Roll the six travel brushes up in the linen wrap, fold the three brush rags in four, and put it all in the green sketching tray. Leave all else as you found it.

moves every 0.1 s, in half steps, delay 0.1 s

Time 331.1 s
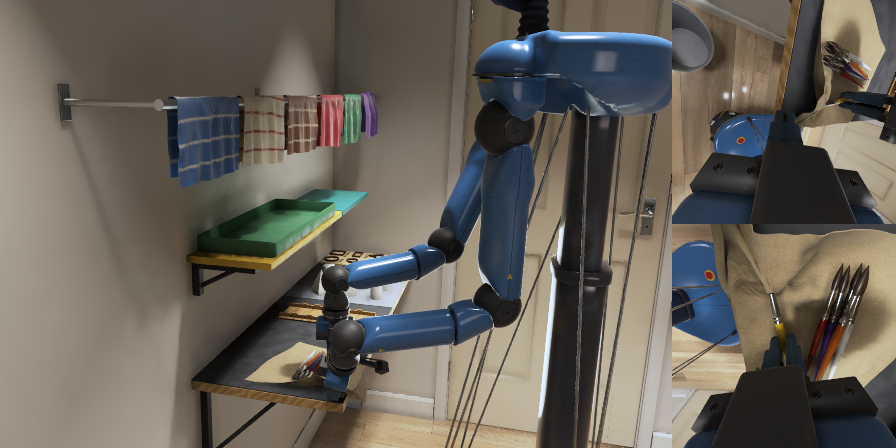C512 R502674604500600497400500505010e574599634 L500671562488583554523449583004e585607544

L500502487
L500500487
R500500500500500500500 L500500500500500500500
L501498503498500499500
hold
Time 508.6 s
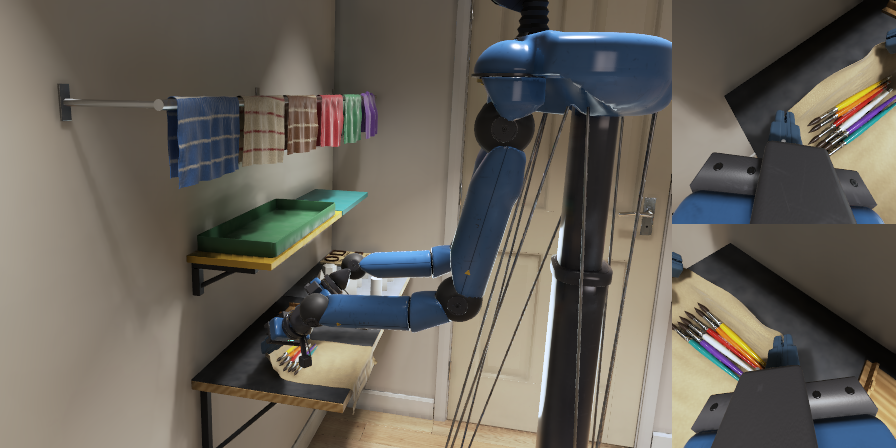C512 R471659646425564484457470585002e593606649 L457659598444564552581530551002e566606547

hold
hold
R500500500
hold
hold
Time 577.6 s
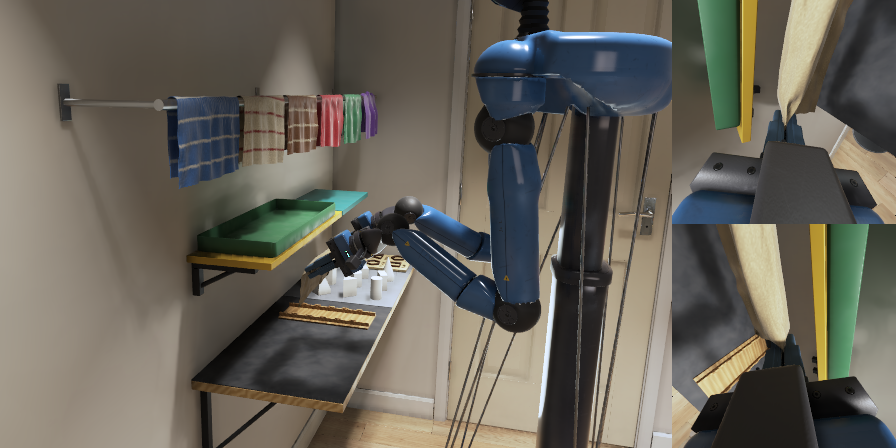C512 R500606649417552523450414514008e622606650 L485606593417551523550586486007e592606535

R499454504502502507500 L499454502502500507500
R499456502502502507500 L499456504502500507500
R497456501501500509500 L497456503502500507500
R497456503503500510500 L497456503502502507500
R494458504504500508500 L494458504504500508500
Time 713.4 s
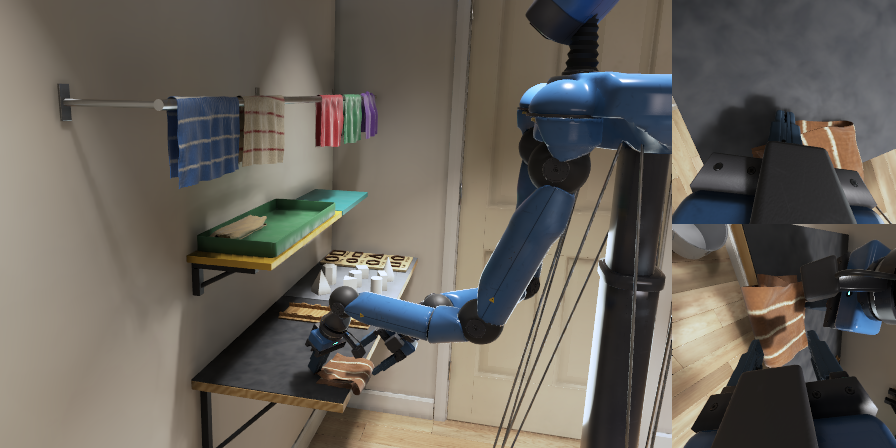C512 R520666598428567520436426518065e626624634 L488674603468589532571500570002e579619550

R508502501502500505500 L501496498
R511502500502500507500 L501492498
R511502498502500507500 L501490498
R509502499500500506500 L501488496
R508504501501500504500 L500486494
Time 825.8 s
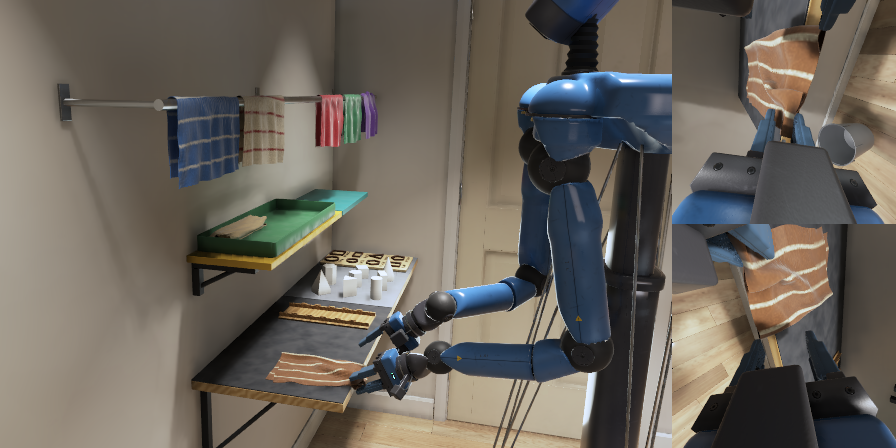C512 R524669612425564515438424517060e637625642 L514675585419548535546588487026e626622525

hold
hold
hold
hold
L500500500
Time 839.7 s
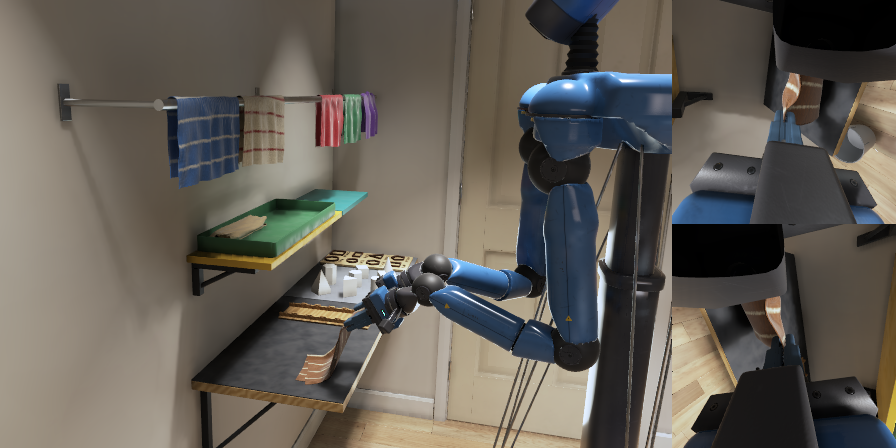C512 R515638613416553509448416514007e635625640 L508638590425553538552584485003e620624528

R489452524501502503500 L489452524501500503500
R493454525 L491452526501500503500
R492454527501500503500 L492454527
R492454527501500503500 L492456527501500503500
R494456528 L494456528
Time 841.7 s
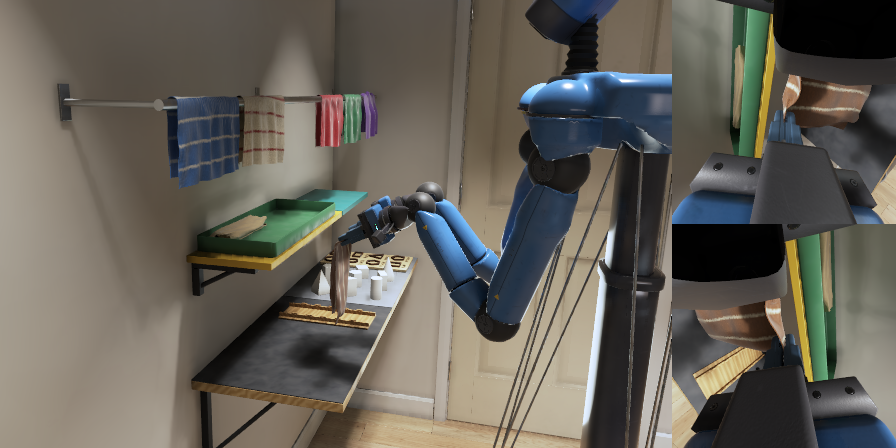C512 R511594649412546510455411512007e619624641 L505594627421546540545588488003e589620558

R503472539501500503500 L501472539
R500472540 L501472539499500502500
R500472540 L502472541499500504500
R502472543501502503500 L504472544501500504500
R502474541 L502474541
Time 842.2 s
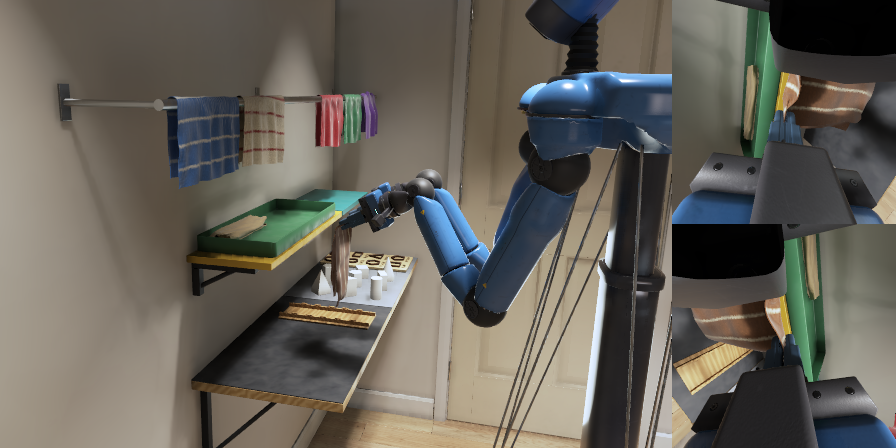C512 R511586661411545510457411512007e613622645 L505587638420545540543589487003e585616568

R502484524499500502500 L501484526
R502494507
L501498498
hold
hold
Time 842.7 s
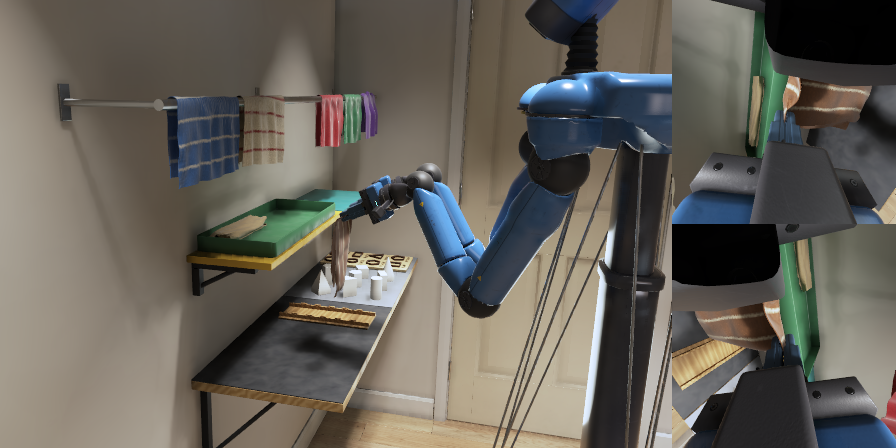C512 R512583667410543511458410512007e610621647 L505583644419544540542590488003e584614573

hold
R501488522 L501488522
R502478541501500503500 L502478541501500503500
R502474547 L505474546
R503474546 L503474546501500503500
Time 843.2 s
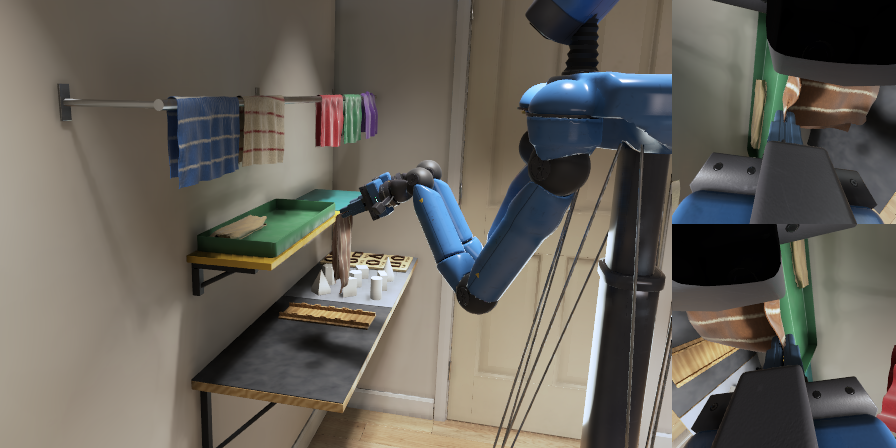C512 R512580671410543511459410512007e608620649 L505581648419543540542590488003e583611576

R502476543501500503500 L501474545501500503500
R500476540 L500476542501500503500
R499476540501500503500 L499478540501500504500
R497478539501500504500 L497480537
R494480536 L494480534501500503500
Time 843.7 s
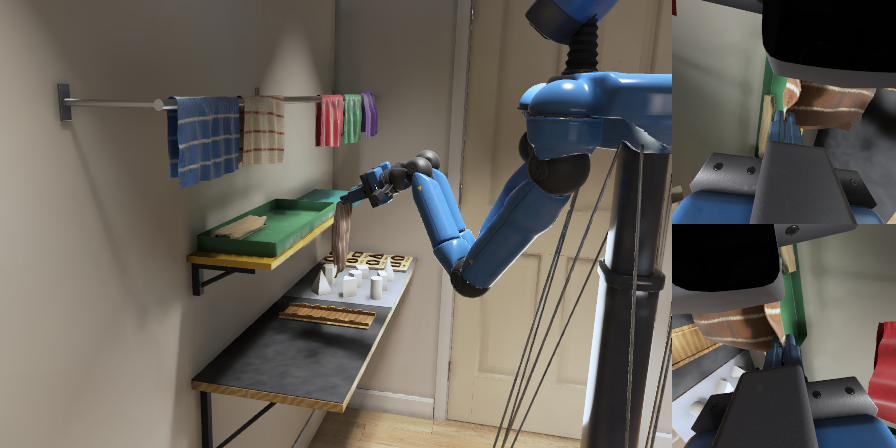C512 R512573683409541511460409511007e602617657 L506574661418541540540591489003e581605586

R492482533501500504500 L492480533501500503500
R487482531 L487482531501502504500
R481482529502500505500 L480482531502502505500
R474482531502500507500 L474482531502500505500
R470484530502502507500 L470484530502500507500
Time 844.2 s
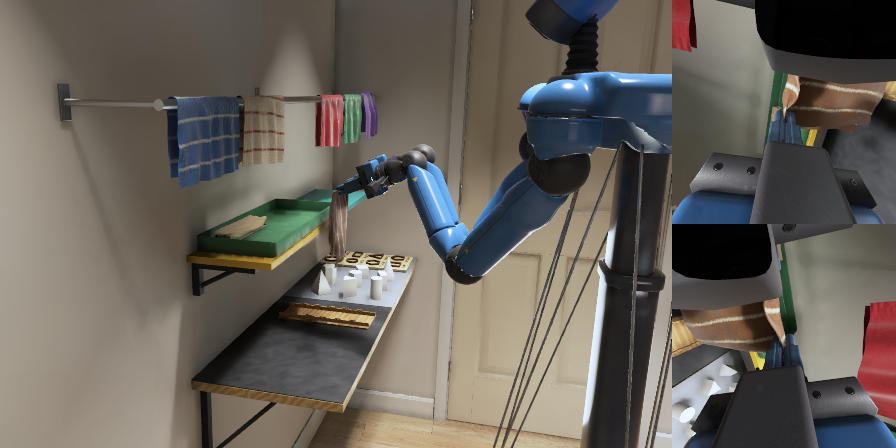C512 R509568692408537511464407510007e598614663 L502569670417538541537592489003e579599592

R467486527502502505500 L468488525502500507500
R467490520502500507500 L468492518502500507500
R468494512502500507500 L467494514502500507500
R469498508502500507500 L468498508502500507500
R469500508502500505500 L470498506502500505500
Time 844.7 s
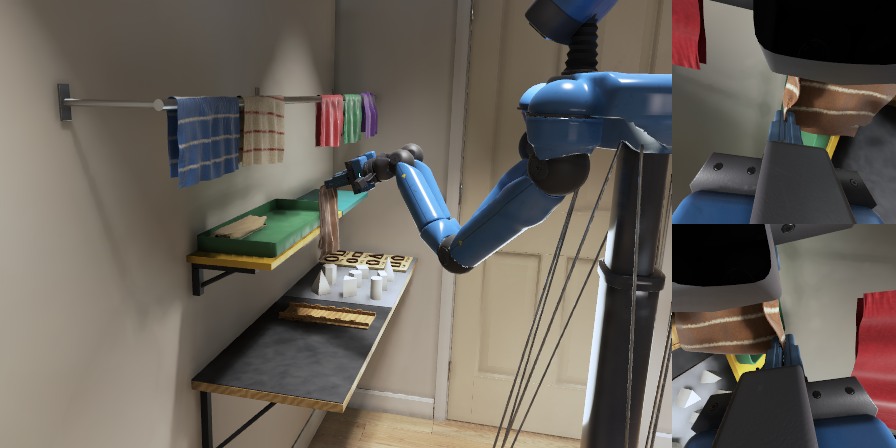C512 R500565699406531512469405509007e594611666 L493566677415532541531595491003e575594596

R472500507502500505500 L472500507502500505500
R472500507502500507500 L472502507502500507500
R472502507502500507500 L472502507502500507500
R472502507502500505500 L472500507502502505500
R474502508501500504500 L474500508502502505500
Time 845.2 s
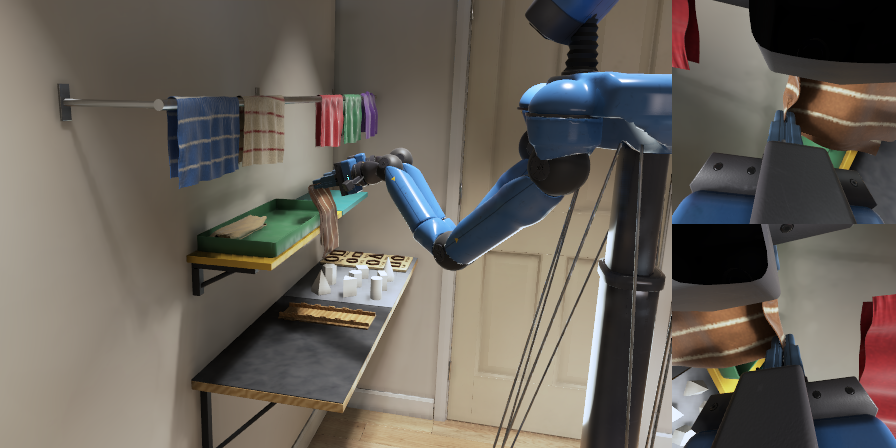C512 R491566701404526512475403507007e593610666 L485567679413526541525596492003e571592596

R474502508501500504500 L474502508501500504500
R474502508502500505500 L472502507501500504500
R474502508502500507500 L474502508502500505500
R475502506 L475502506502500505500
R475502506501500504500 L475502506500500506500
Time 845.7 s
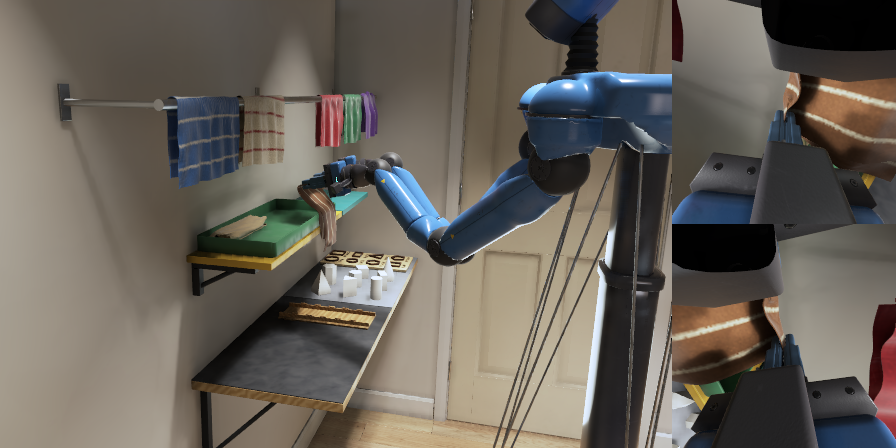C512 R484567704403521512479402506007e590609666 L477567681412522542521598494003e568590596

R475502506502502505500 L475504506501500504500
R476502506502502505500 L476504506502500505500
R476502506501500504500 L476502506
R476502506501500504500 L476502506501500504500
R476502506 L476502506
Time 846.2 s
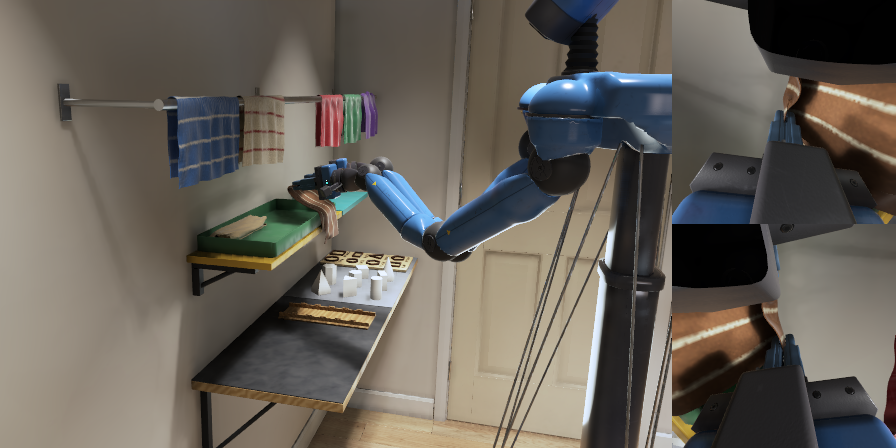C512 R476568705402517513484401505007e588607667 L470568683411517542517598495003e565586597

R476502506501500503500 L476502506501500503500
R476500506 L476500506
R476500506501500503500 L476500506501500503500
R475500506 L475500506
R476502506501500503500 L476502506501500503500
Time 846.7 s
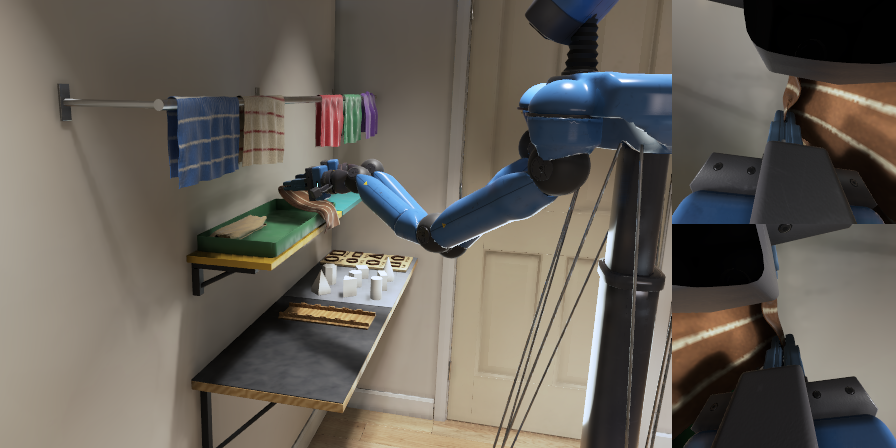C512 R469568708402514513486401504007e585605668 L463569685411515542514599496003e561582598

R476500506 L476500506
R479500505499500502500 L479500505499500502500
R481500506499500502500 L482500504
R485500505 L484500503
R490498503 L489498502501500503500
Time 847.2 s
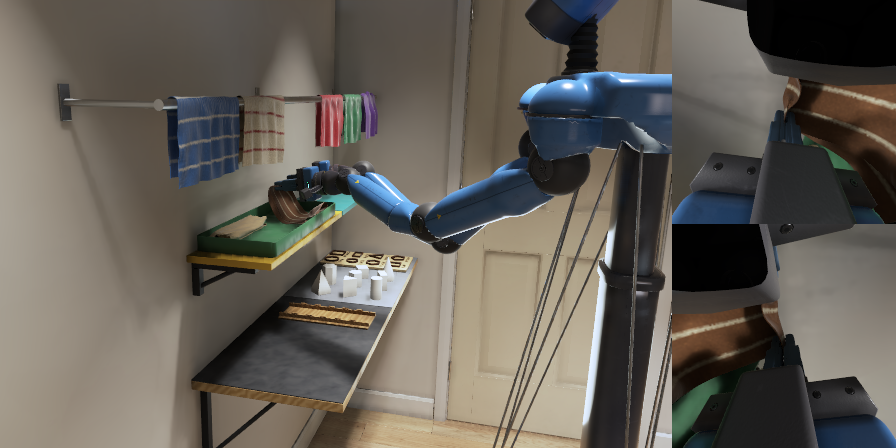C512 R463569709402513513488401504007e581602669 L456570687410513542513599496003e558576600

R496500501 L495498502
hold
hold
hold
hold
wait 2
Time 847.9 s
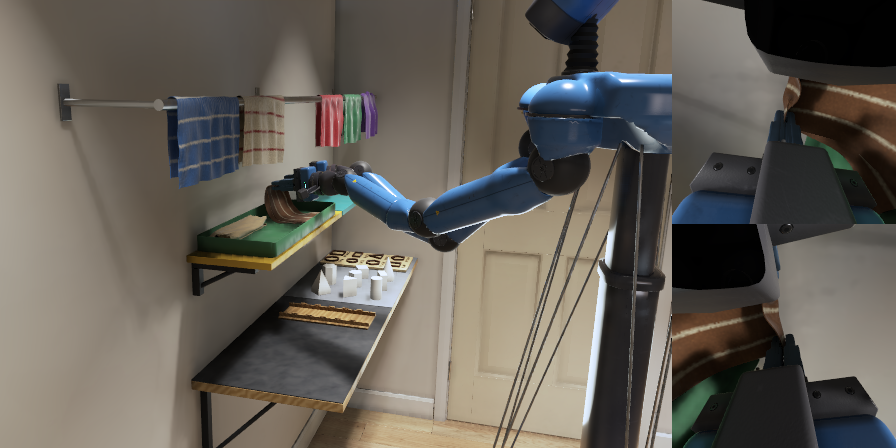C512 R461569710402513513488401504007e580601669 L455569687410512542512599496003e557573600

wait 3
R489498502501500503500 L489498500
R479496505 L480494503502502501500
R476496506501498504500 L478492503
R479500505 L482498502
R490508505499500496500 L489508502499500496500
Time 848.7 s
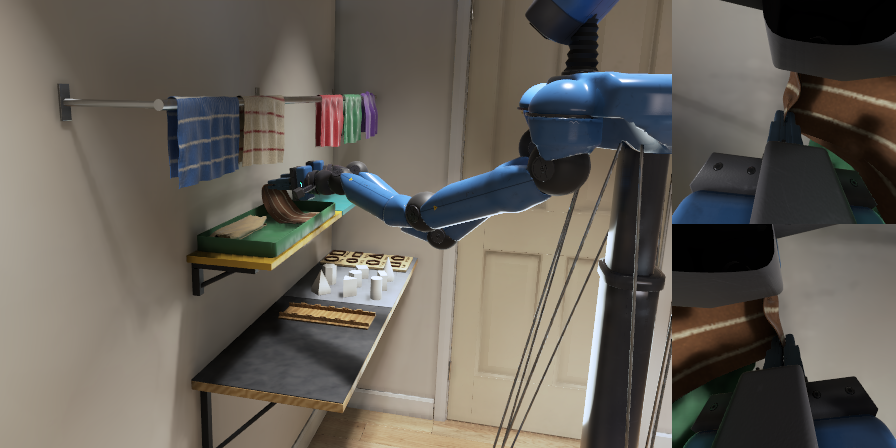C512 R458568711401511513490401503007e578599670 L451569688411512543511599497003e554569601

R497518501498502489500 L496518501498500489500
R501528498494500481500 L500526500496500482500
R501532498494500476500 L503532499493500478500
R505528498494500476500 L505528498492500476500
R510522495494500476500 L510522495494500476500
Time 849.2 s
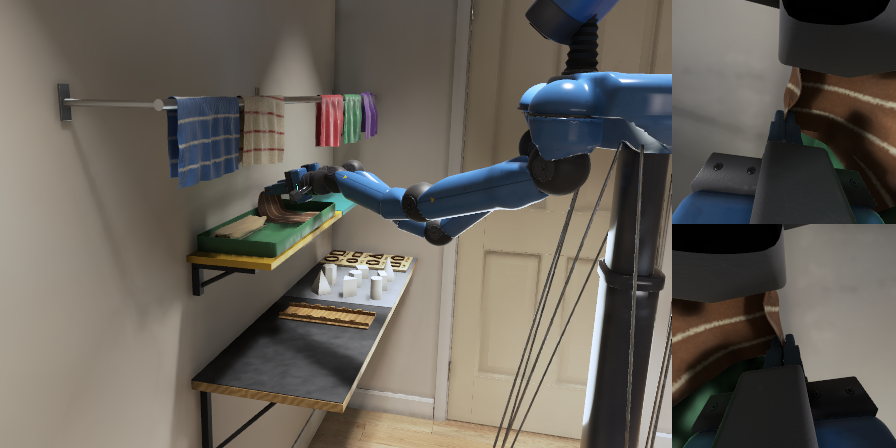C512 R456574711404523512477403506007e576596671 L450574688413524543523597494003e552564602

R520518492494500476500 L520518492494500476500
R526516488494500476500 L527516490494500476500
R528514487494500476500 L529514489494500476500
R528512487494500476500 L530514487494500476500
R529512489494500475500 L530512487492500476500
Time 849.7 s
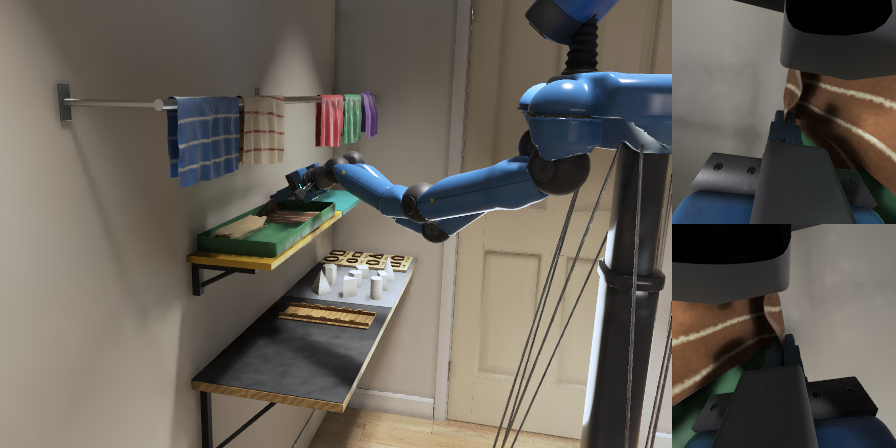C512 R461580709411545510456411512007e574595671 L455580686421545540545589488003e552565602

R529510489492500474500 L530510487492500474500
R532510488492500474500 L532508488494500475500
R533510486494500476500 L532508488494500476500
R527506489495500479500 L527508489493500478500
R520504492495500483500 L520504490495500483500
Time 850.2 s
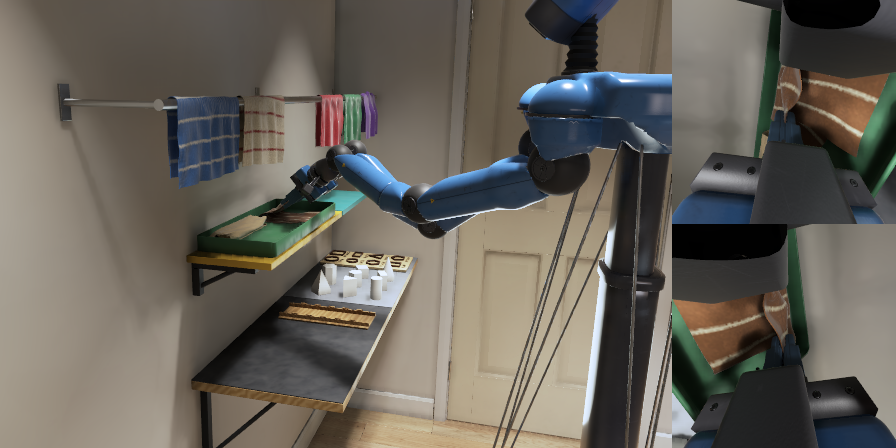C512 R470583706424565507437425518007e572592672 L464583683434565537564575482003e552565602

R512502496 L510502495497500490500
R505500498499500497500
R500500500
hold
hold
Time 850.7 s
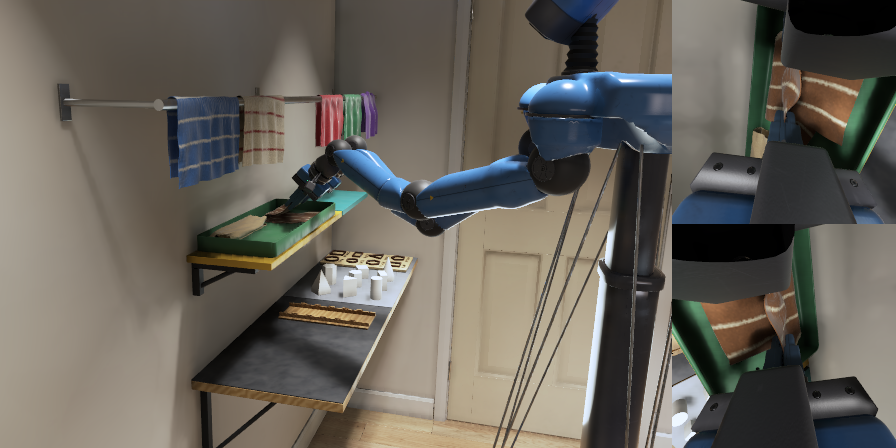C512 R473584705430571505431430519007e571590673 L466584681439571535570569480003e552563602

hold
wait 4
R508504494499498497500 L508504494501500498500
R514508490500498494500 L514508490499500496500
R517512489498500493500 L517512489498500495500
R517514487497500490500 L519510488498500493500
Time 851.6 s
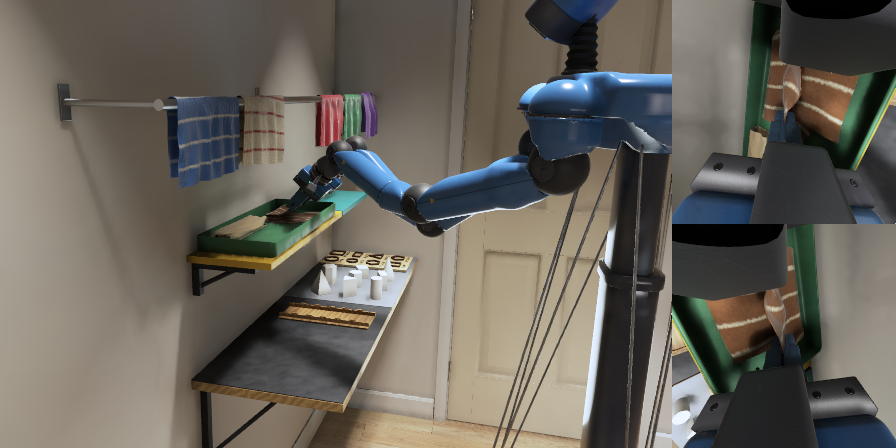C512 R474585704431572505430432519007e571591672 L468585680440572535571568480003e552565601

R519514488497500490500 L519512488496500492500
R519510490499500491500 L517512489496500492500
R516510491499500491500 L516510491497500490500
R514508490497500490500 L513510492498500489500
R513508492496500488500 L513508492498500489500
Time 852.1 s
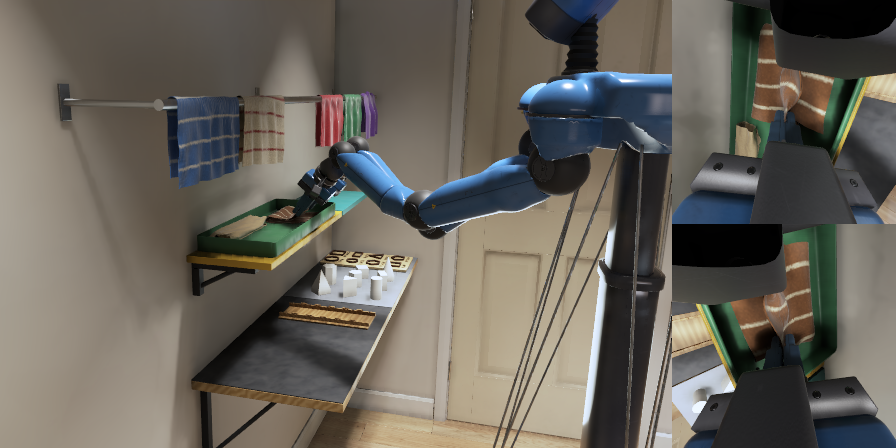C512 R479588701437578503424438520007e572592671 L473588678446577533575562479003e553569600

R513506494498500489500 L513506492497500490500
R510504495499500491500 L511504493497500490500
R506504496498500495510 L506502496498500493510
R503502497 L503500497499500497506
L503500499
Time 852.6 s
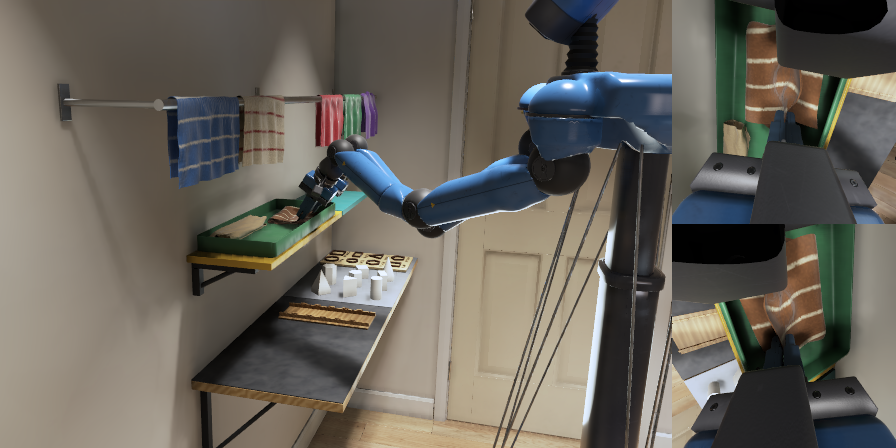C512 R482590699444583501419445522007e571591671 L475590676453582531581555477003e552568600

R503498499
R503498499500500500505
R500500500500500500492 L500498500500500500497
R500500500
L500500500500500500505
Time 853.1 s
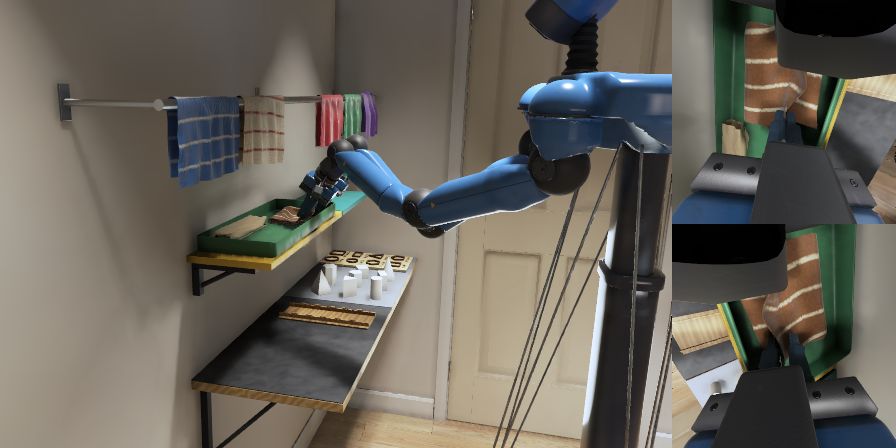C512 R482590699444583501419445522013e571591671 L476590676453583531581555477004e552568600

R501498498500500500507 L500500500500500500511
R503498499 L503498499
R504498499500500500514 L505496498500500500518
R504498499
R505496498500500500506 L504496499
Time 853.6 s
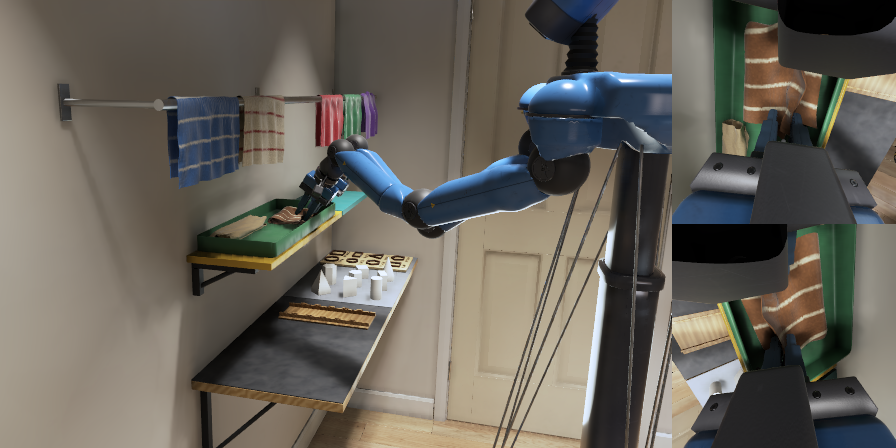C512 R482590699444583501419445522017e571592671 L476590676453583531581555477022e553568600

R505494498 L507496498
R505492498 L507494498501500503500
R507488498501500503500 L508490496
R510484497502500505500 L510484497501500504503
R511484498502500505500 L510482497502500505500
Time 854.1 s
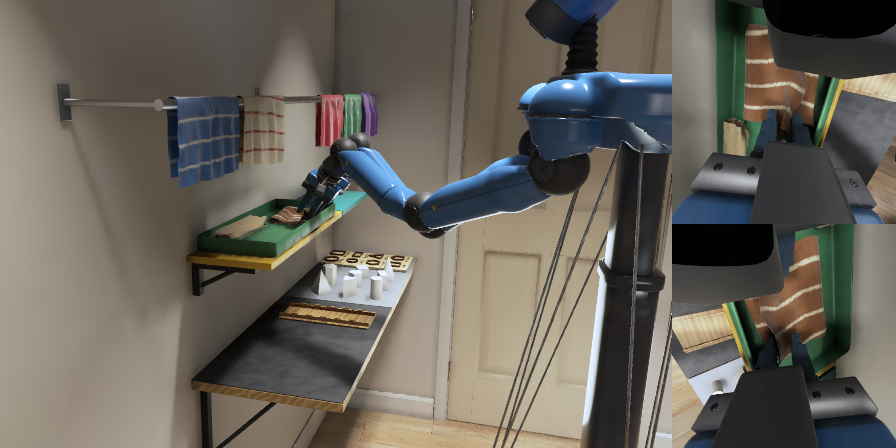C512 R484588698444583501420445522023e571592671 L478588675452582532580555478022e554570600

R511482498501500504503 L511482498502500505504
R512482496500500506500 L512482496501500504500
R512482496502500507500 L512482496500500506500
R512482496502500507500 L511480493502498507500
R513480494502500507500 L512480491504498508500
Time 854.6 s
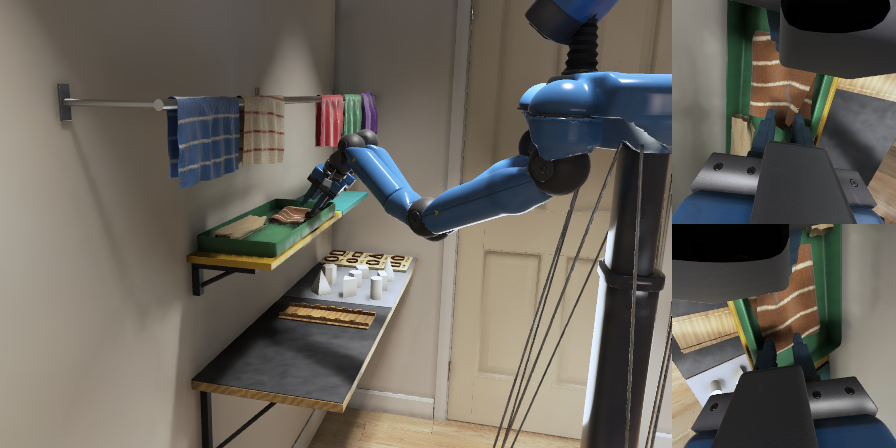C512 R487583697439579503423439521026e573594671 L481583674447578533576561478026e557574600

R516480491504500508500 L515482486503500510500
R517478489503500510500 L517480483503500510500
R517478487502500511500 L516478480503500510500
R517478487502500511503 L514478478502500511503
R515480486503500510500 L512482479502500511500
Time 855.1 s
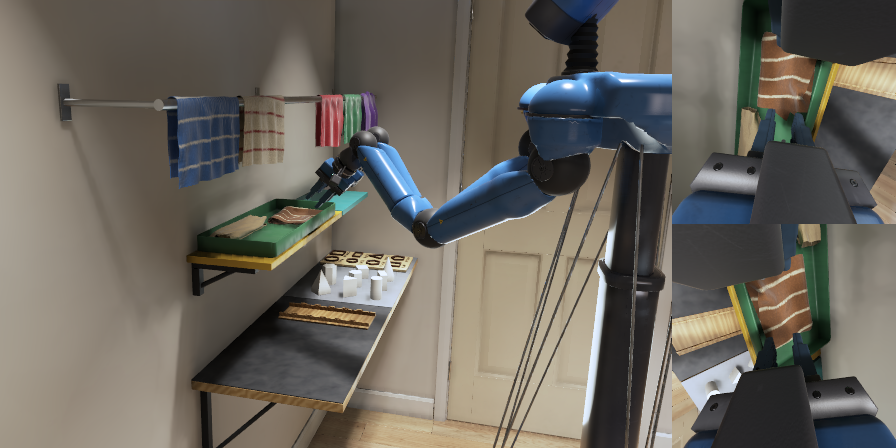C512 R491578695432573504428433520026e576597670 L485578670441573535572567481026e559580598

R515484488504500508500 L511482481501500509500
R512486491502498507500 L510486484502500507500
R508488494500498506500 L507490487502500505503
R503494497501500503500 L505494493
R501498498
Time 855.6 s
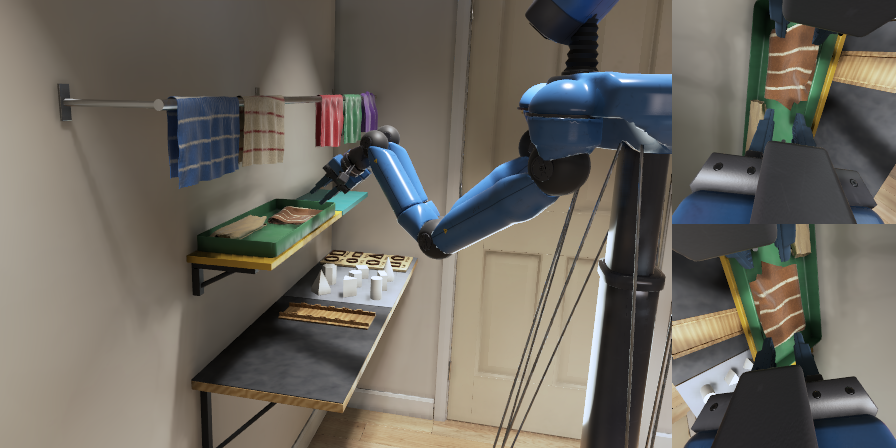C512 R495573692427568505434427518029e578599669 L487574665435567536566573482029e562586596

hold
hold
hold
hold
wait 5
L491502501496498499492
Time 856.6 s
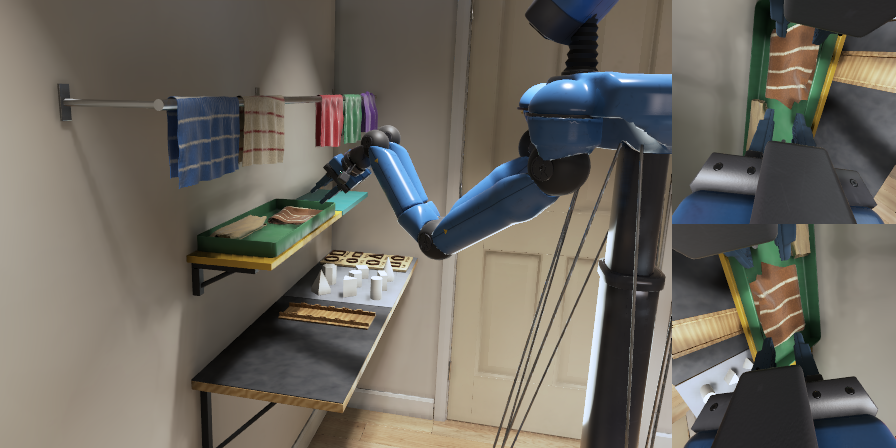C512 R495573692427568506434427517029e578599668 L488573665435567536566573482029e562586595

L483506500493496495485
L477508500494496492500
L472510501493496491486
L471510503491496490500
L471512503491496490494
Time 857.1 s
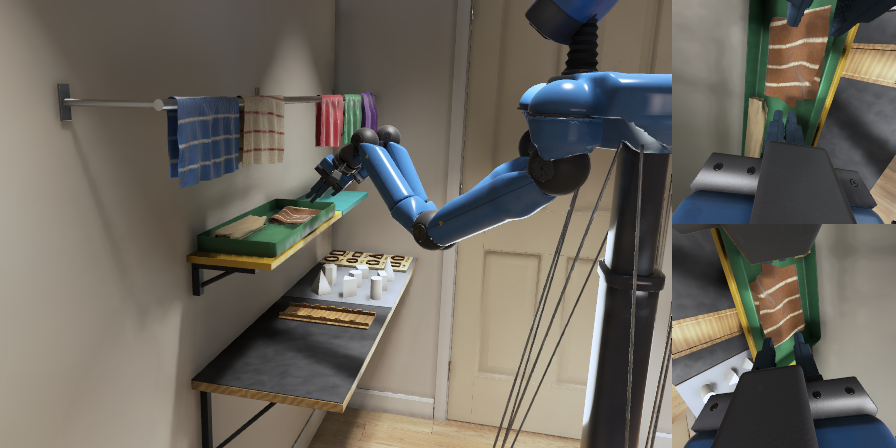C512 R495573692427568506434427517029e578599668 L482576666438573530571568480006e559580597

L473512503493494491500
L474512501492494493500
L476514502494496494500
L477516505494498494500
L479516505494498494500
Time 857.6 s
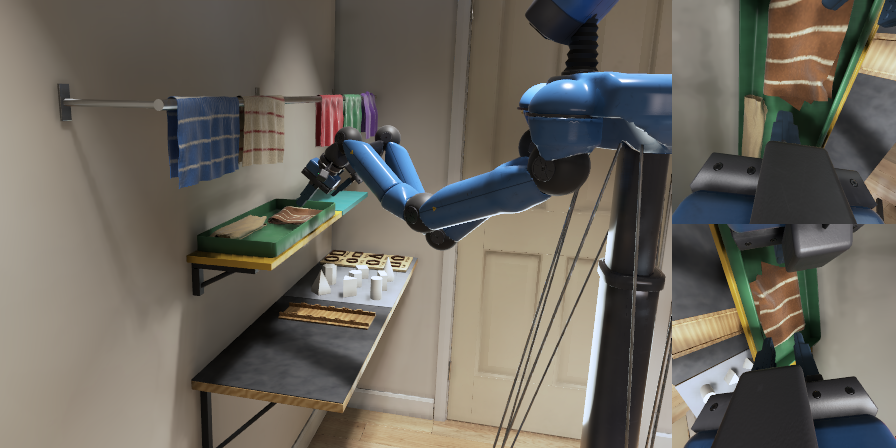C512 R495573692427568506434427517029e578599668 L474580667444580521577560479000e554570600

L479516505493496495500
L480518503495496496500
L482518504497498497500
L486518504497498497500
L489518500
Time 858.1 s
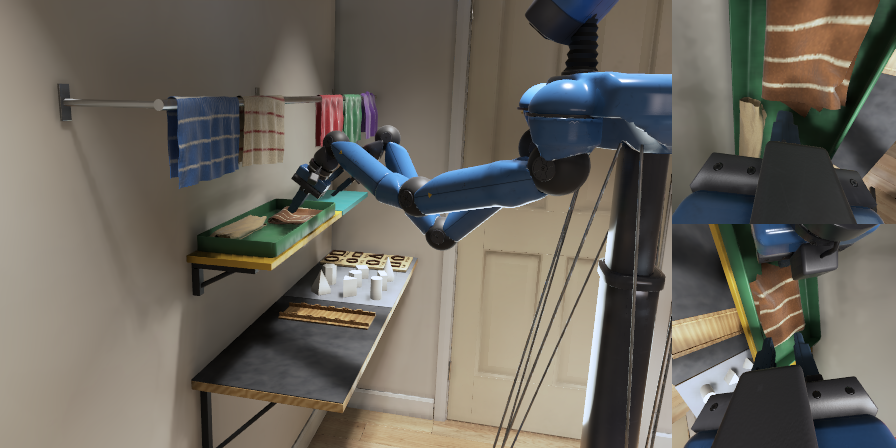C512 R495573692427568506434427517029e578599668 L468585668447583515580556478000e550561601

L494516500498500499500
L497516501
L499514502
L499516502
L497512501
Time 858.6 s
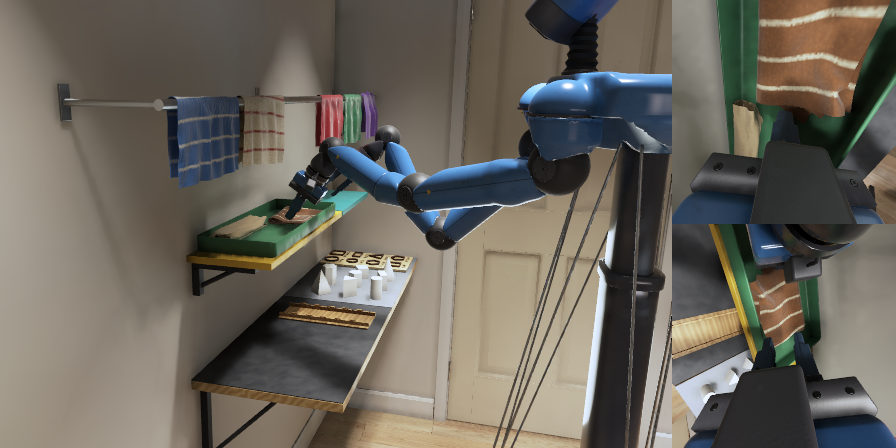C512 R495573692427568506434427517029e578599668 L467590668447584514581555477000e549559602

L498508499
hold
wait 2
L502500501
hold
L502500501
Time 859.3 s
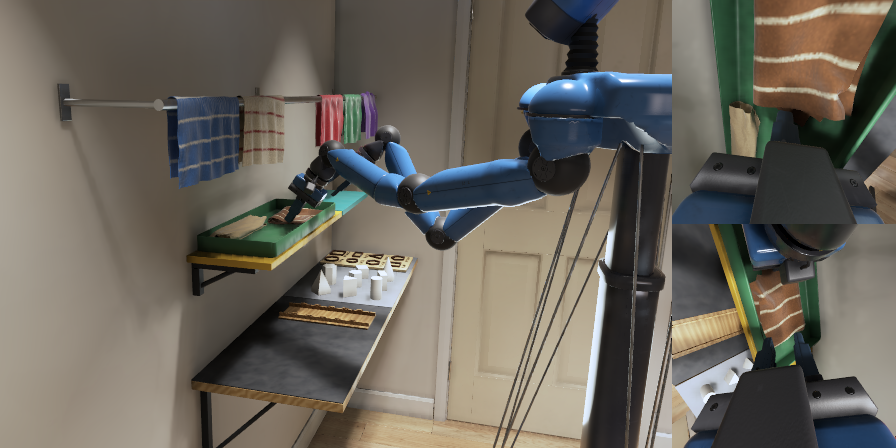C512 R495573692427568506434427517029e578599668 L467592668447584514581555477000e549559601

hold
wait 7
L505500498
L510502497
L507504498
L503504499
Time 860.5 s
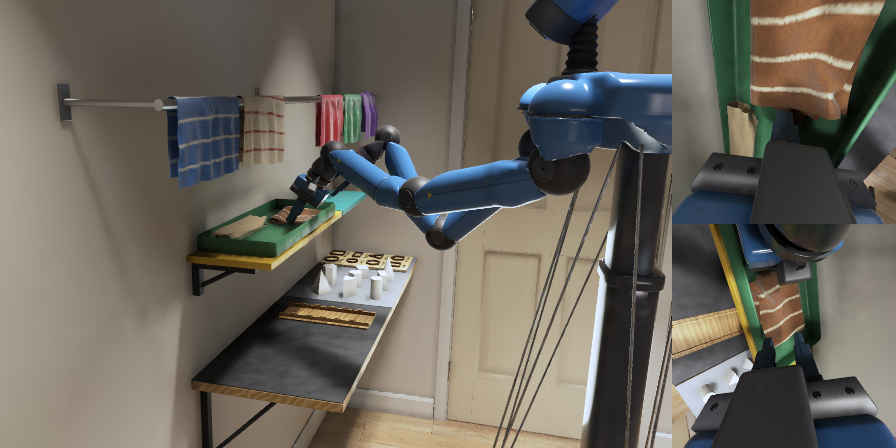C512 R495573692427568506434427517029e578599668 L468592668447584514581555477000e550561601

L501502498
L501502498
L500502500
L500502500
L502502501
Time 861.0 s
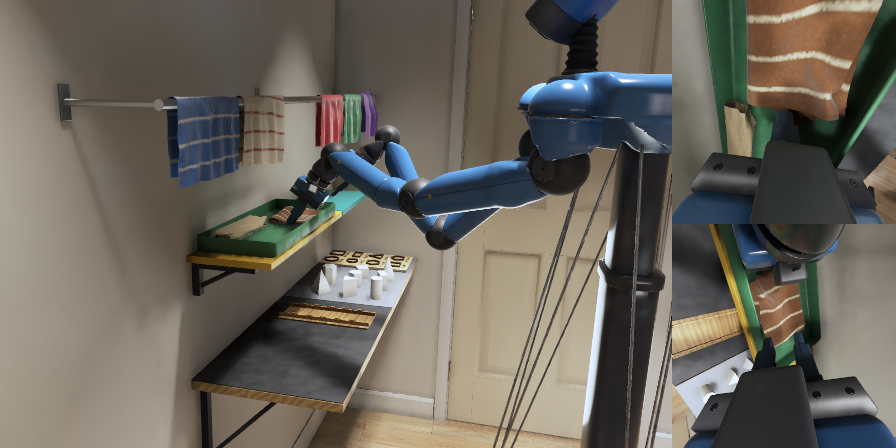C512 R495573692427568506434427517029e578599668 L468593668447584514581555477000e550562601

L502504501
L500502500
L500502500
L500504500
L500506500
L500508500
L500500500
hold
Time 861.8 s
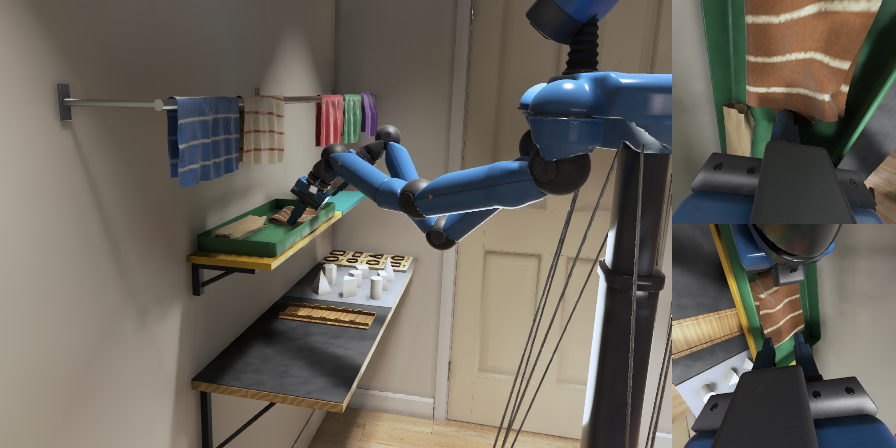C512 R495573692427568506434427517029e578599668 L468594668447583514580555477000e550562601

hold
hold
hold
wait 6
L503502499501500498500
L506502500500500494500
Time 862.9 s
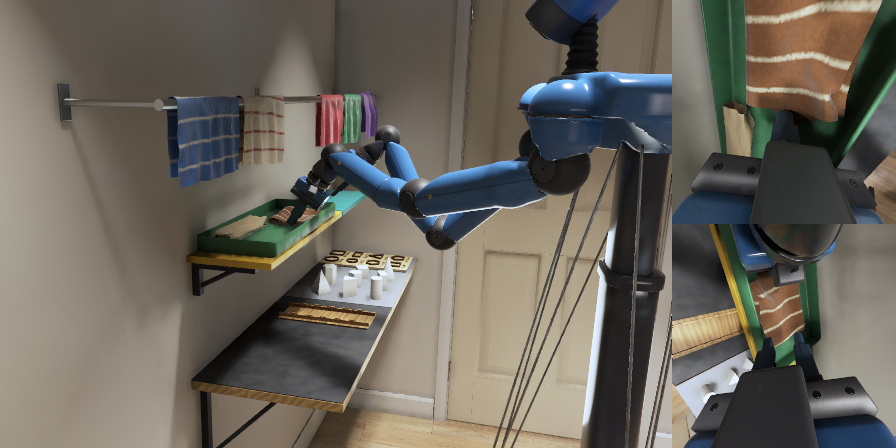C512 R495573692427568506434427517029e578599668 L468594668447584514581555477000e550562601

L509502499500500494500
L511502498498500493500
L515502499497500490500
L516502502497500490500
L517502500497500490500
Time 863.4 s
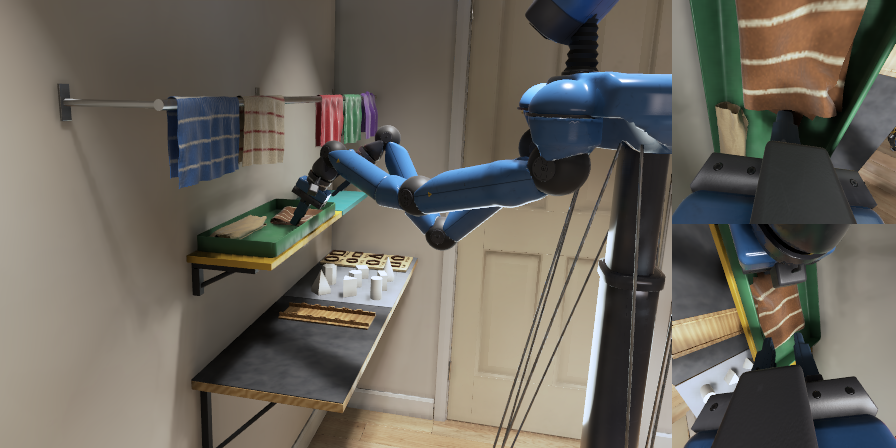C512 R495573692427568506434427517029e578599668 L471594668453587513584549477000e550560601

L517502500497500490500
L515502499499500491500
L513502500498500493500
L509502499498500495500
L507500498
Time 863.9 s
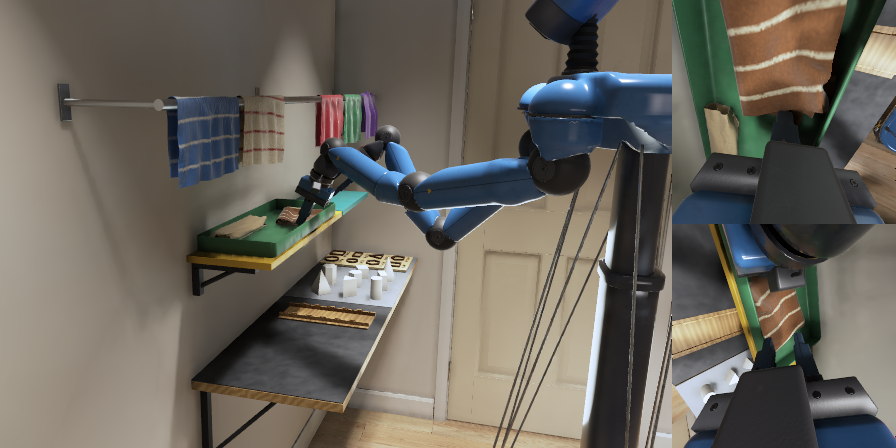C512 R495573692427568506434427517029e578599668 L475594668460591512588542476000e550558602

L503496499
L498492499
L497484497504502501500
L496478494505502504500
L496476494504502506500
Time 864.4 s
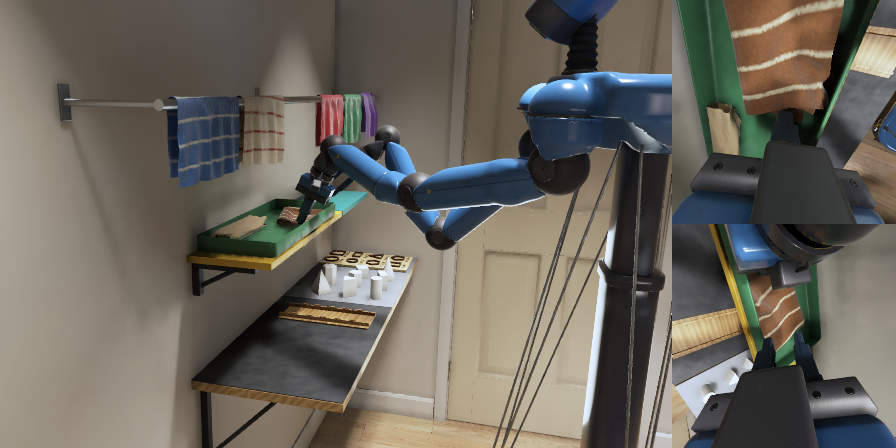C512 R495573692427568506434427518029e578599668 L475592668460591513587542476000e550559602

L496474494504502506510
L498474493506502506506
L503476492506502506507
L510474491507502511500
L515472486508502513500
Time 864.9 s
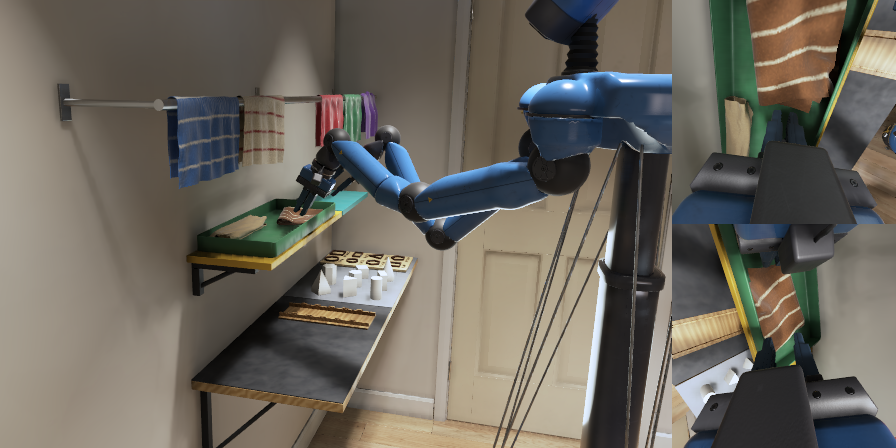C512 R495573692427568506434427517029e578599668 L475585666454587519584549477010e550564600

L518470485508502513500
L519470483507502515506
L521470482509504516500
L523472483510504514500
L521474484508502513500
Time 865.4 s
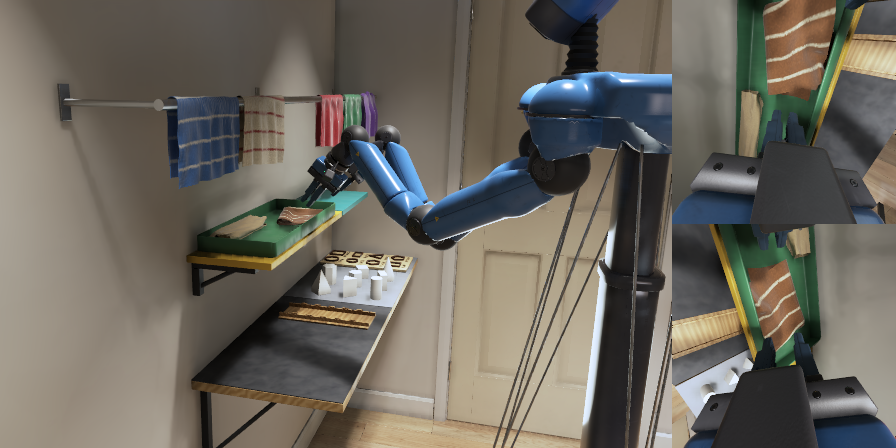C512 R495573692427568506434427517029e578599668 L480576661443578528575563479010e555577597

L519478488506502513505
L516482491505502510500
L512486491504502508500
L506492496
hold
